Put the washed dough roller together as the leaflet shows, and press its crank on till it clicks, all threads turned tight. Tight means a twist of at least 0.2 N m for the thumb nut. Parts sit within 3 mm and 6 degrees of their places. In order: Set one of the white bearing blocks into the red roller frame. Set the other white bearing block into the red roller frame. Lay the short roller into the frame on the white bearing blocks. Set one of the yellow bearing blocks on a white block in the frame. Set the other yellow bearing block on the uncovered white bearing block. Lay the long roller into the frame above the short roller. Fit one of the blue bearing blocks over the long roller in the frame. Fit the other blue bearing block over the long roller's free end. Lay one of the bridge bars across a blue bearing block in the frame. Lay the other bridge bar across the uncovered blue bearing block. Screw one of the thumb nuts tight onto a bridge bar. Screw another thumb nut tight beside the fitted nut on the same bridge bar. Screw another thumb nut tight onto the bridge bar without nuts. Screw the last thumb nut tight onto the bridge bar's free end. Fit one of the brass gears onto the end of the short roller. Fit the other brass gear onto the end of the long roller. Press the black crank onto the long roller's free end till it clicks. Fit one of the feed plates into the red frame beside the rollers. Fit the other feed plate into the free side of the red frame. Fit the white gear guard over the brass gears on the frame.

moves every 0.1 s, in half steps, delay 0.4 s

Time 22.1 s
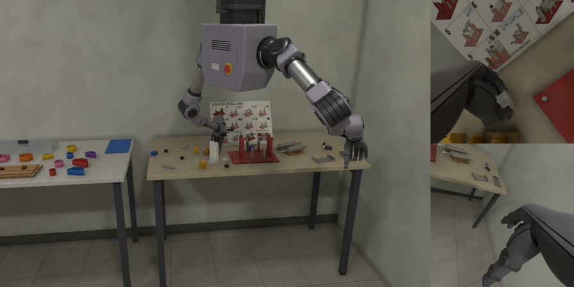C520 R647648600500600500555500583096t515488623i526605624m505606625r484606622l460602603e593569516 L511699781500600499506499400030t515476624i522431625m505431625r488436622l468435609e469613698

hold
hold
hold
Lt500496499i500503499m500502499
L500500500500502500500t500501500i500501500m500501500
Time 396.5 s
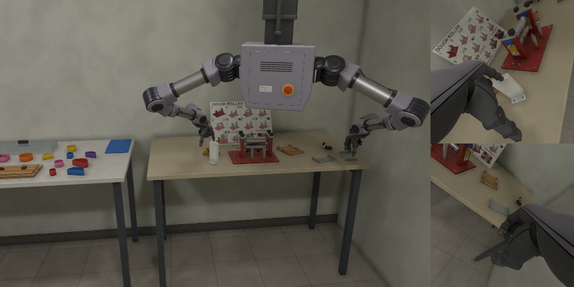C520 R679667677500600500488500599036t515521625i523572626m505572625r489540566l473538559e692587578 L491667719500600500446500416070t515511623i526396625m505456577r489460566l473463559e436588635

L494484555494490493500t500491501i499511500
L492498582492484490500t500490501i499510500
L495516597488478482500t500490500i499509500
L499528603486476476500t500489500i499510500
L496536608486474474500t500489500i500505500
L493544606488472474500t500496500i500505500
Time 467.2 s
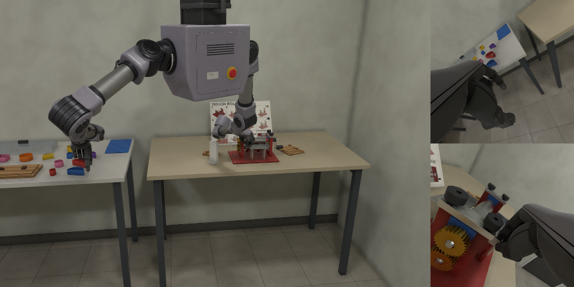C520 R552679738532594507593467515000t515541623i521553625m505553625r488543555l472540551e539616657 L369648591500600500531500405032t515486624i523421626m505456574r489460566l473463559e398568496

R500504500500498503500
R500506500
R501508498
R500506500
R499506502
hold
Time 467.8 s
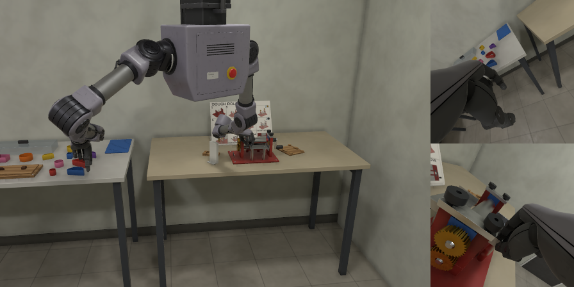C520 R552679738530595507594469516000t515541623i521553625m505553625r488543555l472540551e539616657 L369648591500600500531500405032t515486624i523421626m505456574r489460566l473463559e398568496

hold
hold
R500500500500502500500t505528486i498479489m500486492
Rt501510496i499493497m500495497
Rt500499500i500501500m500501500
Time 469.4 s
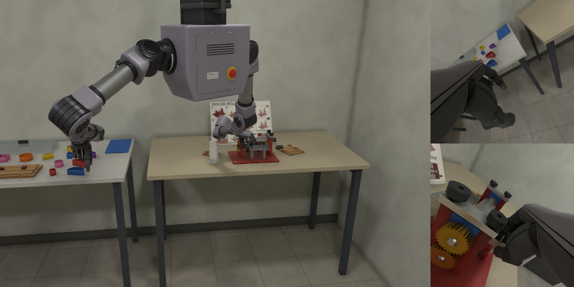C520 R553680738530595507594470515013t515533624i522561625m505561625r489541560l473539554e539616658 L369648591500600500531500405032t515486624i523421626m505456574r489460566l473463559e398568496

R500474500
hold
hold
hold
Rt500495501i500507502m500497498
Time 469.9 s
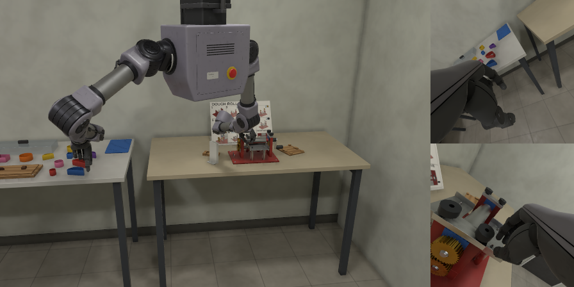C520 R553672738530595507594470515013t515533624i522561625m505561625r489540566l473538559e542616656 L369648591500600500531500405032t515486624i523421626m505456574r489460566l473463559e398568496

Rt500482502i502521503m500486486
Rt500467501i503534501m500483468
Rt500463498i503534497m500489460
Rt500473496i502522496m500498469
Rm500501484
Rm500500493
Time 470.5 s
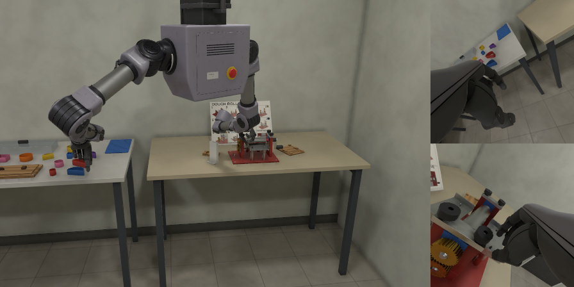C520 R553672738530595507594470515027t515521626i523576628m505550615r489540566l473537559e542616656 L369648591500600500531500405032t515486624i523421626m505456574r489460566l473463559e398568496

hold
hold
hold
hold
R494478508497486500500t501509502i500498501
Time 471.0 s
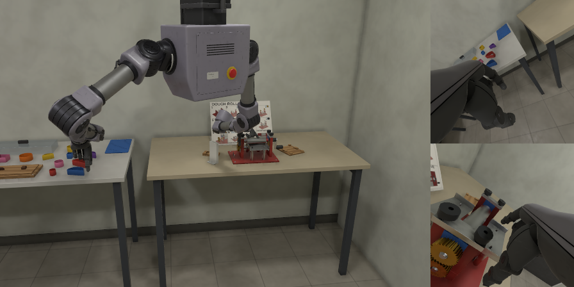C520 R553672738530595507594470515071t515488623i526605625m505544575r489540566l473537559e542616657 L369648591500600500531500405032t515486624i523421626m505456574r489460566l473463559e398568496

R485460516492472501500t500511502i499494501
R469454524487456500500i499491501
R453462525484446501500t500506500i499491500
R444472517481438498500t500504500i499493499
R444480510482438497500t500504500i500499499
R446486504484438495500i500498500
R447490500484438495500t500504500i500497500
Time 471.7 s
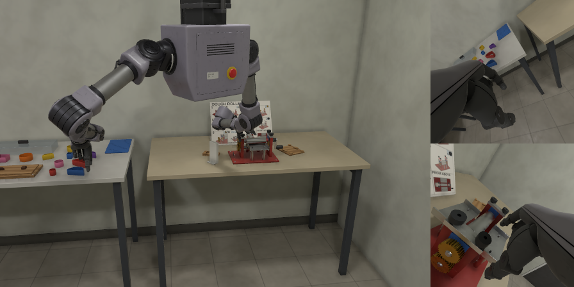C520 R549666741528596507590471533058t515498625i525598627m505544574r489540566l473537559e545616655 L370648591500600500531500405032t515486624i523421626m505456574r489460566l473463559e398568496

R447494497483436492500t500511500i499489500m500500498r500500498l500500498
R448496495486436489500t500499500i500499500m500500501r500499500l500501500
R448496492487438487500t500496500m500500501r500500501l500500501
R449498491490438487500m500500501l500500501
R447498490491438485500
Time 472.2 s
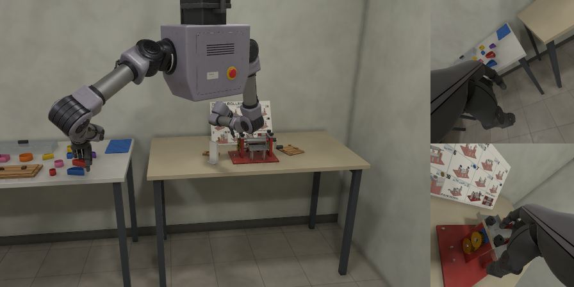C520 R535661744528596507558478578048t515504625i524590626m505544574r489540566l473537559e546618648 L369648591500600500531500405032t515486624i523421626m505456574r489460566l473463559e398568496

R448500485492438484500
R444502484494438485500
R442504483495438484500
R437510479498438483500
R434514477499440484500
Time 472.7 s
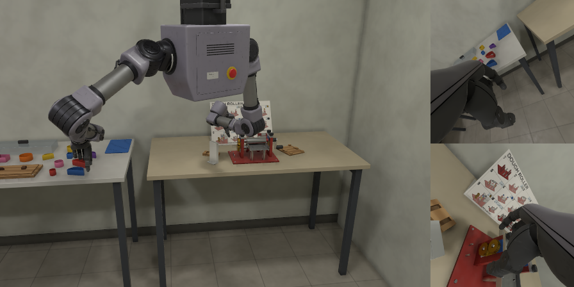C520 R522659742534593513505484599048t515503625i524589626m505543575r489540566l473538560e546619641 L369648591500600500531500405032t515486624i523421626m505456574r489460566l473463559e398568496

R447522480501454488500
R461528485502468491500
R479528491501484496500
R491520495
R500510500
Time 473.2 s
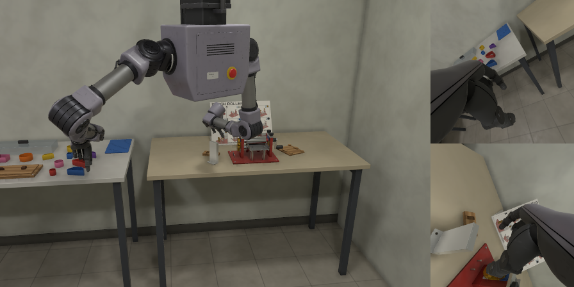C520 R507661738537588530451491587048t515503625i524589626m505544575r489540566l473538559e542620634 L369648591500600500531500405032t515486624i523421626m505456574r489460566l473463559e398568496

R502504501499500502500
hold
R500500500
R500502500
R500514500
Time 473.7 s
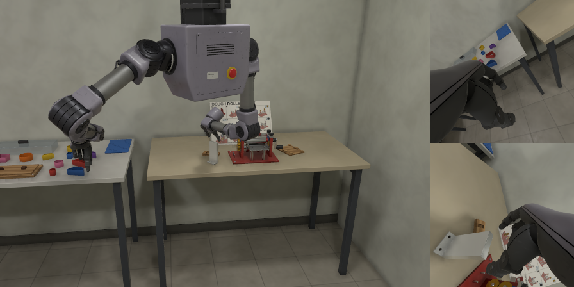C520 R501666736535586536439492578048t515503625i524589626m505544575r489540566l473538559e539621631 L369648591500600500531500405032t515486624i523421626m505456574r489460566l473463559e398568496

R502526501
R502534501
R500532500
R500524500
R500518500
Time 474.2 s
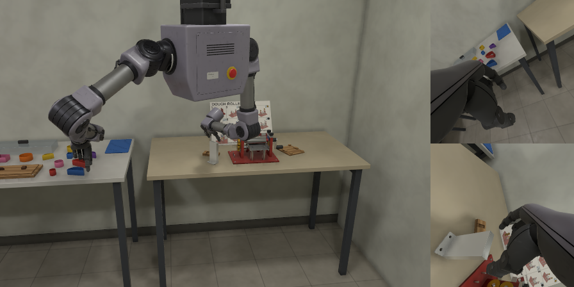C520 R501667737535587536439492579048t515503625i524589626m505544575r489540566l473538559e540621631 L369648591500600500531500405032t515486624i523421626m505456574r489460566l473463559e398568496

R500510500
hold
hold
hold
Ri500499500
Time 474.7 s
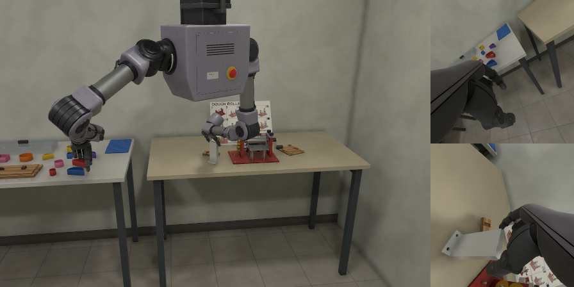C520 R502674737535587536439492579048t515503625i524589626m505544575r489540566l473538559e539621632 L369648591500600500531500405032t515486624i523421626m505456574r489460566l473463559e398568496

Rt500504500i499496500
Rt500507500i499492500
Rt500510500i499490500
Rt500510500i499495500
Ri500499500
Rt501503500i500492499m500500499r500500499l500500499
Rt501510499i498482497m500500497r500500497l500500497
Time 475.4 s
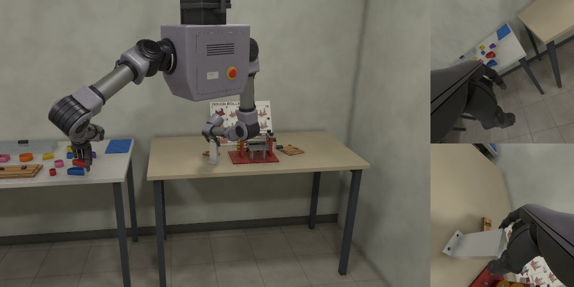C520 R502674736535587536439492579040t515508625i524583626m505544575r489540566l473538559e539621632 L369648591500600500531500405032t515486624i523421626m505456574r489460566l473463559e398568496

Rt502518497i498476495
R500496500t502520497i499480496m500500497r500500497l500500498
R500490500t502524497i498479496m500500497r500500497l500500498
R500482500m500500497r500500497l500500498
R500476500t503523497m500500497r500500497l500500498
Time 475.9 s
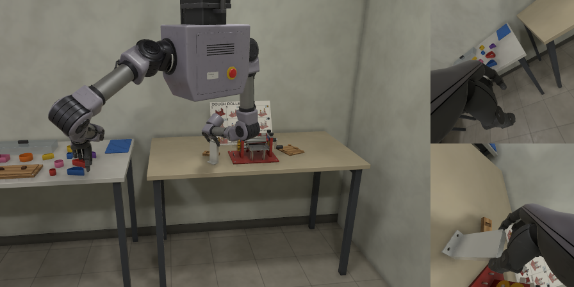C520 R502674737535587536439492579035t514511625i523578625m505544572r489540564l473538557e539621632 L369648591500600500531500405032t515486624i523421626m505456574r489460566l473463559e398568496

R500466500
R500462500t505522496i498478495m500500497r500501497l500501498
R500472500
Rt504522497m500500497r500501498l500501498
hold
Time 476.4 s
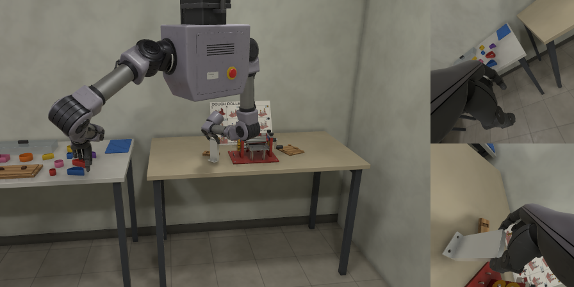C520 R501670736535587536439492578034t513512624i523578626m505544568r489540560l473538554e539621631 L369648591500600500531500405032t515486624i523421626m505456574r489460566l473463559e398568496

Rm500501498r500501499l500501499
R500496503
R511482509500506500500
R527470518500516500500
R552470538500536500500
R572480551498554499500
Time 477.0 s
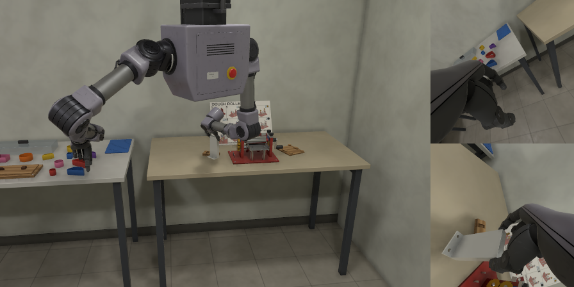C520 R502666736535587536438492578034t514512624i523578626m505544564r488542557l472539552e540621631 L369648591500600500531500405032t515486624i523421626m505456574r489460566l473463559e398568496

R583492559498566499500
R584502558500566500500
R584518552500558500500
R583528544500544500500
R568526527500524500500
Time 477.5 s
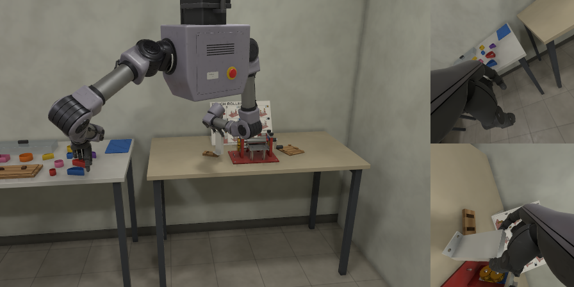C520 R511661743542587527457493590035t514512624i523578626m505545563r488542556l472540551e542620638 L369648591500600500531500405032t515486624i523421626m505456574r489460566l473463559e398568496

R551514512
R533506503
R522504502
hold
R502500501
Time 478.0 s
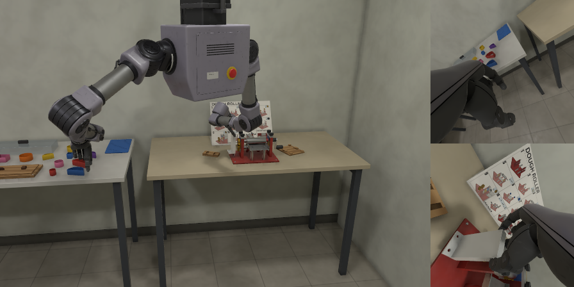C520 R532665754548587506499493600035t514512624i523578626m505545563r488542556l472540551e545617654 L369648591500600500531500405032t515486624i523421626m505456574r489460566l473463559e398568496

hold
hold
R502500501500502500500
R502502501
R502502501
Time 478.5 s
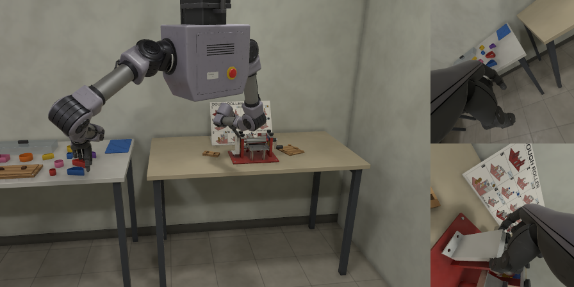C520 R537666754549587506499493600035t514512624i523578626m505545563r488542556l472540551e549616654 L369648591500600500531500405032t515486624i523421626m505456574r489460566l473463559e398568496

Rt504523497l500501499
R500504500
R500506500
R500506500
R500506500
R500508500
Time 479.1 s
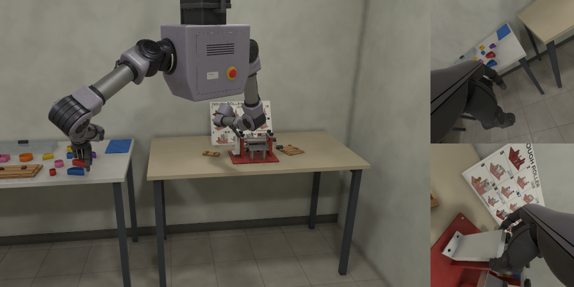C520 R537666754549587506500493600035t514512624i523578626m505545563r488542556l472540551e549616654 L369648591500600500531500405032t515486624i523421626m505456574r489460566l473463559e398568496

R500508500
hold
hold
R500500500
hold
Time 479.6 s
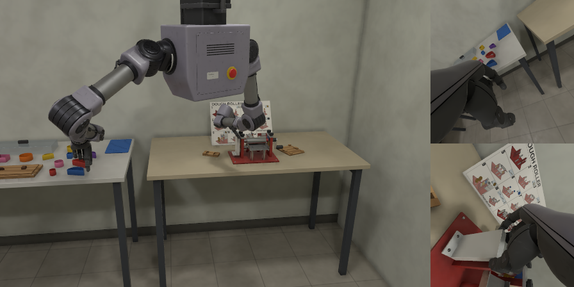C520 R537668754549587506500493600035t515512624i523578626m505545563r488542556l472540550e548616654 L369648591500600500531500405032t515486624i523421626m505456574r489460566l473463559e398568496

R500502500
R500508500
R500514500
R500516500
R500516500
R500510500
hold
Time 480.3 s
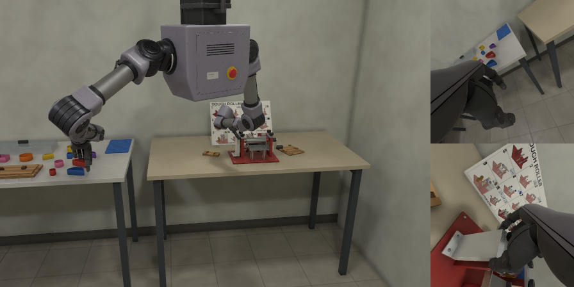C520 R537670754549587506500493600035t515512624i523578626m505545563r488542556l472540550e548616654 L369648591500600500531500405032t515486624i523421626m505456574r489460566l473463559e398568496

hold
Rt503517498i498483497
R500500500501502498500t501506500i499494500
Rt500499500i500501500
R498500499500500500500
hold
Rt500499500i500501500
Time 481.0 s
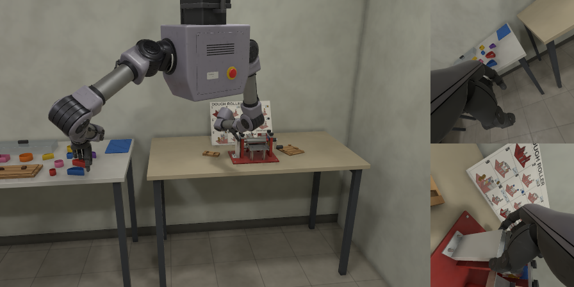C520 R537672754549587506500493600035t514511624i523578626m505545563r488542556l472540550e547616654 L369648591500600500531500405032t515486624i523421626m505456574r489460566l473463559e398568496

Rt500497500i500502500
Rt501494500i501507500m500499503r500499503l500499502
Ri501508500m500499507r500499505l501498505
R500498500i501505500m500499507r500499505l501498506
R496484499t500499500m500500506r500499505l500498505
R490466500m500500504r500499505l500499504
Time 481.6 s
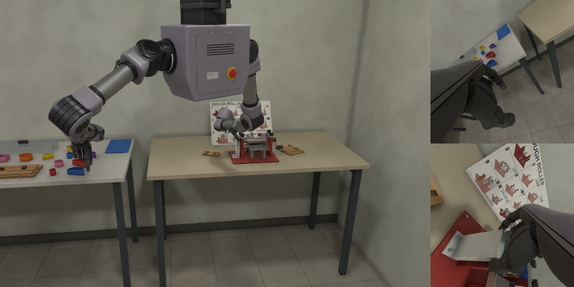C520 R537672754549587506501493600039t514509624i524581626m505545563r488542556l472540550e546616654 L369648591500600500531500405032t515486624i523421626m505456574r489460566l473463559e398568496

R492442504t500501500m500500503
R503428512
R532426530
R559434548
R578444560
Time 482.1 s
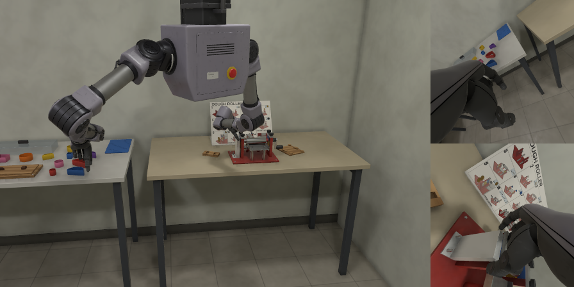C520 R536669754549587506501493600047t515503624i524588626m505543572r489540564l473537558e547616654 L369648591500600500531500405032t515486624i523421626m505456574r489460566l473463559e398568496

R582454561
R583460559
R586462562
R583466562
R583468562
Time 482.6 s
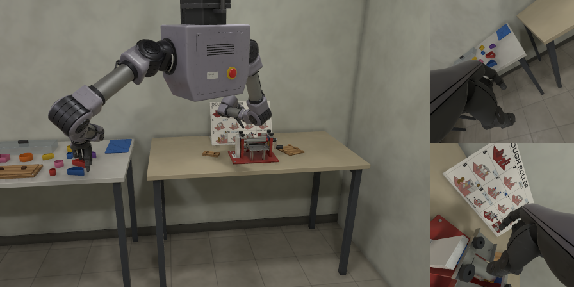C520 R546652763549587506501493600047t515504624i524588626m505543574r489540566l473537559e557610662 L369648591500600500530500405032t515486624i523421626m505456574r489460566l473463559e398568496

R586468562
R582470558
R567476547
R550484536
R534490524
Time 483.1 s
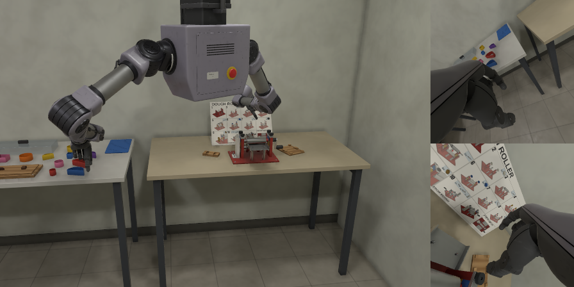C520 R567643778549587506501493600047t515504624i524588626m505543574r489540566l473537559e569598674 L369648591500600500531500405032t515486624i523421626m505456574r489460566l473463559e398568496

R521494516
R511496509
hold
hold
hold
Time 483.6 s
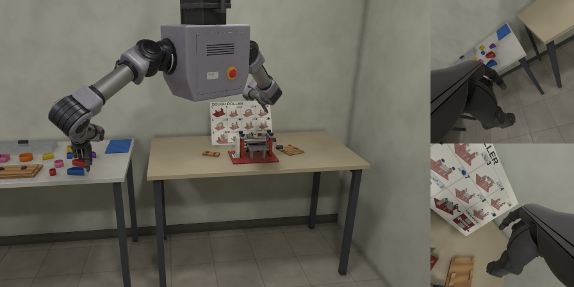C520 R583637790549587506501493600047t515504624i524588626m505543574r489540566l473537559e571591682 L369648591500600500531500405032t515486624i523421626m505456574r489460566l473463559e398568496

hold
hold
hold
hold
hold
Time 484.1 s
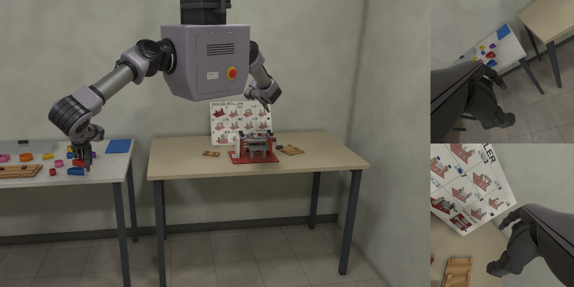C520 R585637791549587506501493600047t515504624i524588626m505543574r489540566l473537559e571590683 L369648591500600500531500405032t515486624i523421626m505456574r489460566l473463559e398568496

hold
hold
hold
hold
hold
